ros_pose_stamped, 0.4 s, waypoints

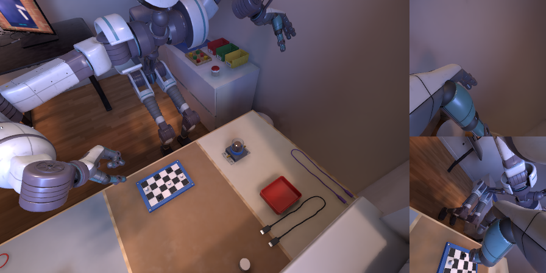R 572 -438 152, 11 44 -89, -94 35 5, 26, tips 21 26 153, 22 90 155, 9 54 93. L 550 400 322, 61 26 -75, 39 -92 0, 119, tips 21 14 152, 30 -130 154, 6 -130 154. Base. Camera 1010 -387 720, -51 36 -78, 61 79 -3
right_pose: {position: {x: 0.5724, y: -0.4381, z: 0.1523}, orientation: {x: -0.551, y: 0.801, z: 0.152, w: 0.176}}
right_gripper: {position: 0.0260}
right_thumb: {thumb_x: 0.0210, thumb_y: 0.0260, thumb_z: 0.1533}
right_index: {index_x: 0.0220, index_y: 0.0904, index_z: 0.1551}
right_middle: {middle_x: 0.0087, middle_y: 0.0543, middle_z: 0.0926}
left_pose: {position: {x: 0.5501, y: 0.3998, z: 0.3215}, orientation: {x: -0.916, y: -0.184, z: -0.350, w: 0.070}}
left_gripper: {position: 0.1190}
left_thumb: {thumb_x: 0.0214, thumb_y: 0.0135, thumb_z: 0.1519}
left_index: {index_x: 0.0299, index_y: -0.1296, index_z: 0.1536}
left_middle: {middle_x: 0.0058, middle_y: -0.1301, middle_z: 0.1545}
base: {forward: 0.0000, left: 0.0000, turn_left: 0.000}

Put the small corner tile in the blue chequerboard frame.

finished: true
